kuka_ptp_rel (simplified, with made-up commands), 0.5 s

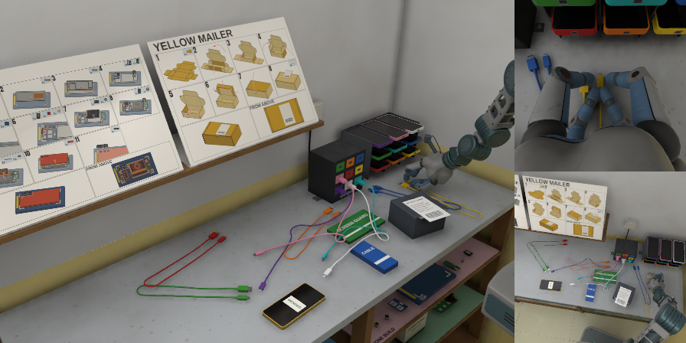R joints 31 -11 43 118 -22 -18 104, 701 -143 19, 68 13 -72, -37 -79 -49, 16, tips 0 -26 157, 26 0 157, 0 9 156, -9 0 156. Torso joints 578. Base. Camera -368 1014 854, 78 -41 -47, -47 -88 -1

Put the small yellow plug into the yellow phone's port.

PTP_REL {A1 -0.64, A2 0.79, A3 -4.71, A4 0.91, A5 1.40, A6 3.64, A7 2.27}
GRIP(1.4)
